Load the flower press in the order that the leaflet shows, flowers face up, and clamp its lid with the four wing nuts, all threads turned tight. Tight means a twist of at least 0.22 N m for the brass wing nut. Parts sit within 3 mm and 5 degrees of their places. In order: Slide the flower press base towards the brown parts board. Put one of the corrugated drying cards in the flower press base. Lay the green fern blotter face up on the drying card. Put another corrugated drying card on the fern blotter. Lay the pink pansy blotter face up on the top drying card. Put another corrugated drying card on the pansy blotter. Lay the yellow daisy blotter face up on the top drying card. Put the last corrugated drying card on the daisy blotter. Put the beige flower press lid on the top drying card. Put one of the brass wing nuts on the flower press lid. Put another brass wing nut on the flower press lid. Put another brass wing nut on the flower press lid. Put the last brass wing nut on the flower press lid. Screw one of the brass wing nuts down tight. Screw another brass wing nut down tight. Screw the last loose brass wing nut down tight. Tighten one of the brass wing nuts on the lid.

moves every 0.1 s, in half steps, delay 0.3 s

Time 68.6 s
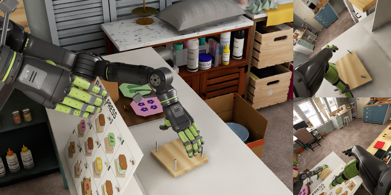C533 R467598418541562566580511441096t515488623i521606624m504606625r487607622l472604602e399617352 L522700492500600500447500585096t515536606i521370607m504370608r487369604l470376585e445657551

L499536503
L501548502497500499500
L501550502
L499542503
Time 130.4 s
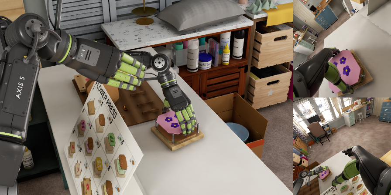C533 R485598441527562573590511458096t515488623i521606624m504606625r487607622l472604602e432617362 L523706524502600497452503587096t516523617i521385618m504385620r487386618l472392600e440654563

L498508501
hold
hold
L497498503
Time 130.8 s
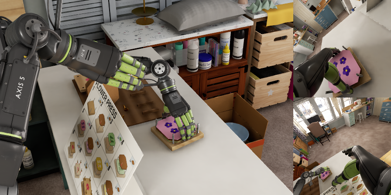C533 R485598441527562573590511458096t515488623i521606624m504606625r487607622l472604602e432617362 L523711524502600497451503587096t515523616i522385618m504385620r487386618l472392600e439656562

hold
hold
hold
L498500501500502500500i500502501r500501501
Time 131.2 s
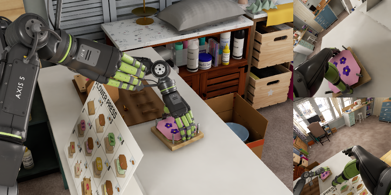C533 R485598441527562573590511458096t515488623i521606624m504606625r487607622l472604602e432617362 L523711524502600497451503587096t515523616i522385618m504385620r487386618l472392600e439656562

Lt501500500i500500501r500500501
L497500499t497502499i500498499m500498499r500498498l500498498
L496502501t499504498i500497497m500496497r500497498l500496497
Lt498503498m500496497r500497498
Lt501502498i500497497m500496497r500497498
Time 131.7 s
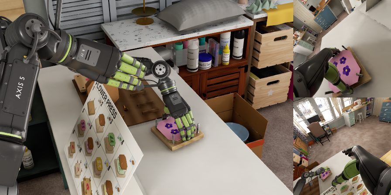C533 R485598441527562573590511458096t515488623i521606624m504606625r487607622l472604602e432617363 L523711524502600497452503588096t515524616i522383618m504385620r487385618l472392600e440655561

Lt501500500r500496496l500494494
Lt501500500
hold
Li499500500
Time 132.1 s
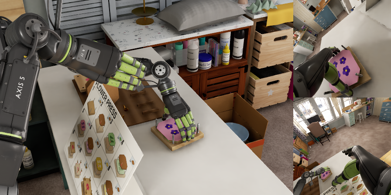C533 R485598441527562573590511458096t515488623i521606624m504606625r487607622l472604602e432617363 L523711524502600497452503588096t514527614i522380615m504380616r487381614l472388597e440656561

Lt500504497i499495496m500494496r500494496l499494495
L496486501497500499500t500505497
L496472501t500504497
L496448501t500502498i500498499l499496496
L495426504498498501500l499496496
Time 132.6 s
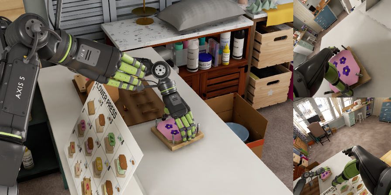C533 R485598441527562573590511458096t515488623i521606624m504606625r487607622l472604602e432617362 L523711524502600497452503588096t515530613i521377612m504376614r487376610l472384593e439656562

L486416515494494502500l499496496e493482542
L475418525489490504500e483488554
L461428541481484506500
L450440553476478510500
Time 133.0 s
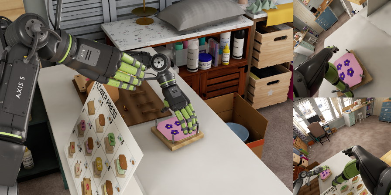C533 R485598441527562573590511458096t515488623i521606624m504606625r487607622l472604602e432617362 L522699525502600496451505587096t515533610i521374610m504373612r487373608l471379588e438653568

L443448562474476511500
L439450563474474511500
L438452565472474512500
L440456565472474512500
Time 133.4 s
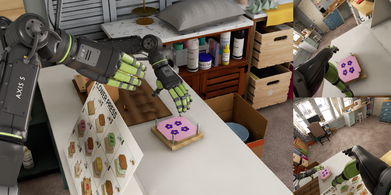C533 R485598441527562573590511458096t515488623i521606624m504606625r487607622l472604602e432617363 L514684534499598482440514579096t515533610i521374610m504373612r487373608l470378587e428655583

L440468565472474512500
L438478565472474512500
L438488565472476512500
L437496564472476512500
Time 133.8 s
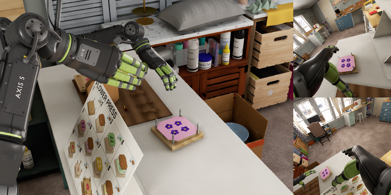C533 R485598441527562573590511458096t515488623i521606624m504606625r487607622l472604602e432617363 L501675547497593463424522562096t515533610i521374610m504373612r487373608l470378587e412658596

L439500563474474511500
L439502563475474513500
L437502564475474513500
L437502564472474512500
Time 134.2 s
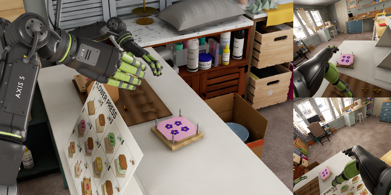C533 R485598442527562573590511458096t515488623i521606624m504606625r487607622l472604602e432617363 L486673562500582442411526538096t515533610i521374610m504373612r487373608l470378587e393659604

L437504564472476512500
L438506561474476511500
L438508561474474511500
L438512559474474511500
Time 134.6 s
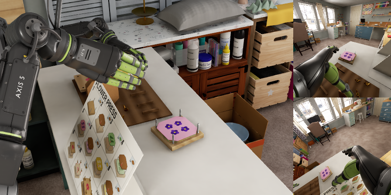C533 R485598442527562573590511458096t515488623i521606624m504606625r487607622l472604602e432617363 L473673576506569427404523514096t515533610i521374610m504373612r487373608l470378587e374657608

L438516559474476511500e434502484
L438520559474476511500e439506481
L438520561472476512500
L440522558472476512500
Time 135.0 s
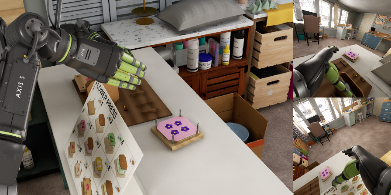C533 R485598442527562573590511458096t515488623i521606624m504606625r487607622l472604602e432617363 L460675589516554418402517491096t515533610i521374610m504373612r487373608l470378587e357656606

L446526546472478510500
L456532527470482506500
L477540501468488500500
L496546476469494496500
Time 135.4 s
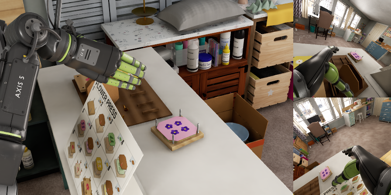C533 R485598442527562573590511458096t515488623i521606624m504606625r487607622l472604602e432617363 L448679601529539412404505471096t515533610i521374610m504373612r487373608l470378587e346659601

L508546461470498491500
L513542458473500490500
L512530466481500494500
L507518478488500496500e510516486
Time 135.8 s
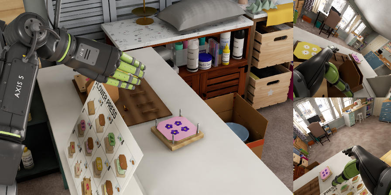C533 R485598442527563573590511458096t515488623i521606624m504606625r487607622l472604602e432617363 L445686599534520408406500465096t515533610i521374610m504373612r487373608l470378587e346669593

hold
L499502498
hold
hold
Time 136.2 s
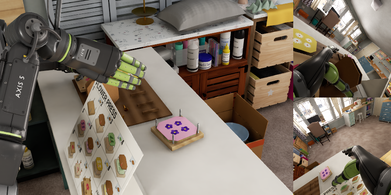C533 R485598442527562573590511458096t515488623i521606624m504606625r487607622l472604602e432617363 L448692593535505406406500465096t515533610i521374610m504373612r487373608l470378587e349674589

L499498498
hold
L501498496
L504500486
L510502473
L514502459
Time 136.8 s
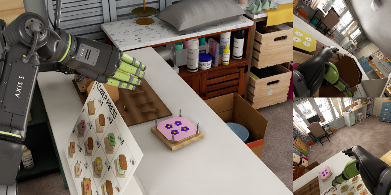C533 R485598442527562573590511458096t515488623i521606624m504606625r487607622l472604602e432617363 L448692593535506407406500465096t515533610i521374610m504373612r487373608l470378587e349674589

L516502454
L514500459
L509498470
L504500482
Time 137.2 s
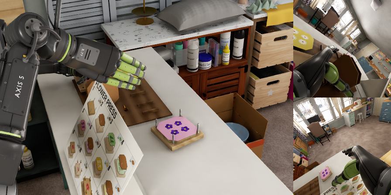C533 R485598442527563573590511458096t515488623i521606624m504606625r487607622l472604602e432617363 L451693586535506406406500465096t515533610i521374610m504373612r487373608l470378587e348676586

L501500491
hold
hold
L500498500
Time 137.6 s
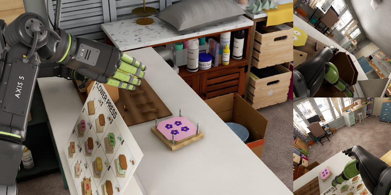C533 R485598441527562573590511458096t515488623i521606624m504606625r487607622l472604602e432617363 L452693581535506407406500465096t515533610i521374610m504373612r487373608l470378587e348677584

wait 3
L500500500
hold
hold
L499498498
hold
Lt500497503i500507505m500507505r500507505l501506506
L500498500501502502500t500490507i500513509m500513509r500513509l502511510
Lt500488508i500513509m500513509r500513509l501512510
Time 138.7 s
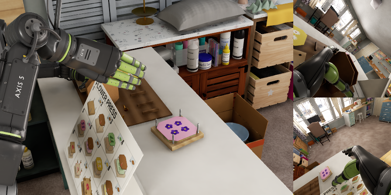C533 R485598442527562573590511458096t515488623i521606624m504606625r487607622l472604602e432617363 L453693581535506407406500465096t515533610i521374610m504373612r487373608l470378587e348677584

L498498501i500505504m500506504r500505504l500505504
Lt500500501i500501500m500500499r500503502l499502501
L498498501t500504497i500503501m500500499r500502501
L499498503t500503497i500504501
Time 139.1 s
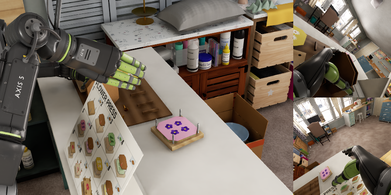C533 R485598442527562573590511458096t515488623i521606624m504606625r487607622l472604602e432617363 L453693581534506406406500466096t515525616i521383618m504386621r487384617l473393600e348677585

Lt500498500i500505503m500504502l499500500
L499498503t500496502r500502500
L498498501i500504502
Lt500498501i500506503m500502502r500501500l500499500
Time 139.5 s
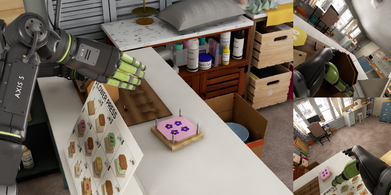C533 R485598441527562573590511458096t515488623i521606624m504606625r487607622l472604602e432617363 L452693581534506406406500466096t515526615i521386619m504387621r487386618l472396602e348676585

Lr500499500
Lt499499500i500505502m500502501
L500496500i500505502r500501500
L499488498
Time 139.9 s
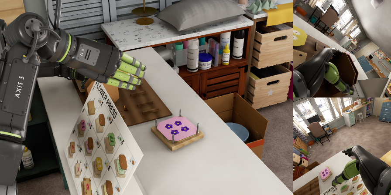C533 R485598442527562573590511458096t515488623i521606624m504606625r487607622l472604602e432617363 L452693581534506406406500466096t516525616i521386620m504388622r487386617l472396602e348676585

L499476498
L497460505506500500500r500499500
L496450512512500504500e482464534
L493450522520500508500e477448544
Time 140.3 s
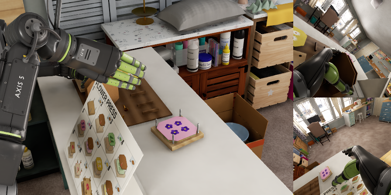C533 R485598442527563573590511458096t515488623i521606624m504606625r487607622l472604602e432617363 L452691581534506406406500466096t515525615i521386620m504388622r487386617l472396602e347676585

L489456529529502509500e479442545
L489462531533502510500e483440544
L491468530533502510500e486440541
L496474520534506506500e498450537
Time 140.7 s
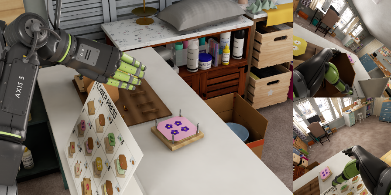C533 R485598442527562573590511458096t515488623i521606624m504606625r487607622l472604602e432617363 L450680587533525409406500466096t515525615i521386620m504388622r487385617l472396602e343666593

L505478509532512502500
L515482493528518497500
L523484482525524494500
L527490474525526492500
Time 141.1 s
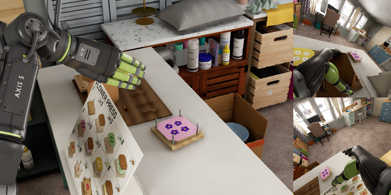C533 R485598442527563573590511458096t515488623i521606624m504606625r487607622l472604602e432617363 L450677591528545415405503470096t515525615i521386620m504388622r487385617l472396602e342655601

L529490473527526491500
L528490471527528491500
L528490471527528491500
L528490471524526490500
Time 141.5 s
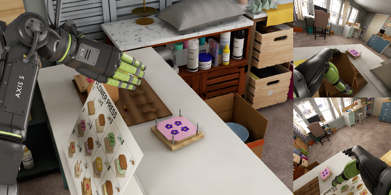C533 R485598442527563573590511458096t515488623i521606624m504606625r487607622l472604602e432617363 L456675585514562423401514493096t515525615i521386620m504388622r487385617l472396602e351651607

L526490472524526490500e547474520
L526490472525526492500e550478517
L528490470525526492500
L527490468526528489500
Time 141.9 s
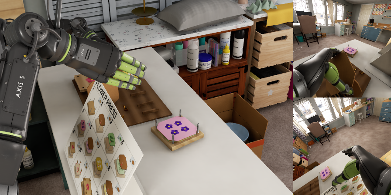C533 R485598442527563573590511458096t515488623i521606624m504606625r487607622l472604602e432617363 L461674580505573432403519514096t515525615i521386620m504388622r487385617l472396602e361646612

L527490468526528489500
L532490464524526490500
L537492460525526492500
L541494452525526492500
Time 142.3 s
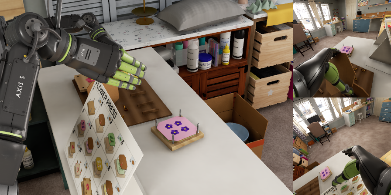C533 R485598442527563573590511458096t515488623i521606624m504606625r487607622l472604602e432617363 L468673573497586449411520540096t515525615i521386620m504388622r487385617l472396602e373647613

L547494446524526490500
L550494443524528490500
L552494442524528490500
L552496442526526489500
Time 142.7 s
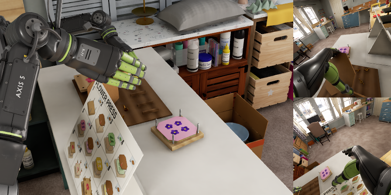C533 R485598442527563573590511458096t515488623i521606624m504606625r487607622l472604602e432617363 L477672564494593465420517558096t515525615i521386620m504388622r487385617l472396602e390651609

L550496441526526489500
L550498441524526490500
L552502442522524490500
L554514442519520494500
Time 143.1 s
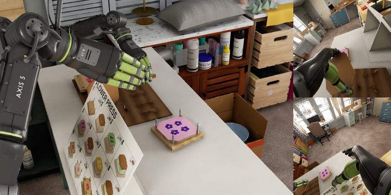C533 R485598441527563573590511458096t515488623i521606624m504606625r487607622l472604602e432617363 L490672551496599486437508577096t515525615i521386620m504388622r487385617l472396602e409653601

L556526441515516495500
L558540440
L558552440503504497500
L558560440
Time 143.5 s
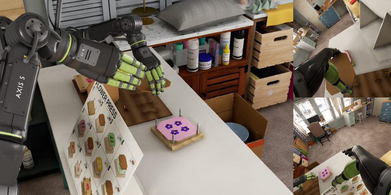C533 R485598441527563573590511458096t515488623i521606624m504606625r487607622l472604602e432617363 L501676540499600499448501586096t515525615i521386620m504388622r487385617l472396602e425651589

L557560443i499506502m500501500r500501500
L545558453
L533554466
L519542481
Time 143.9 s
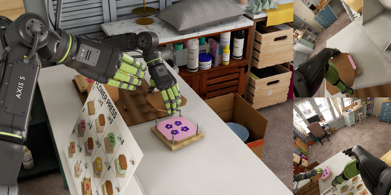C533 R485598441527562573590511458096t515488623i521606624m504606625r487607622l472604602e432617363 L515690525499600500450499587096t515525615i521386620m504388622r487386617l472396602e435653575

L508526493
L501512502
hold
L498498501501500497500
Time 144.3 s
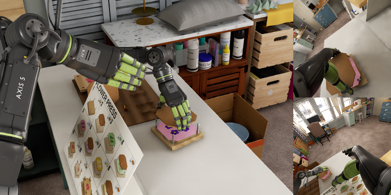C533 R485598441527562573590511458096t515488623i521606624m504606625r487607622l472604602e432617363 L519697521499600500450500587096t515525615i521387620m504388622r487386617l472396602e438654567

hold
hold
hold
hold
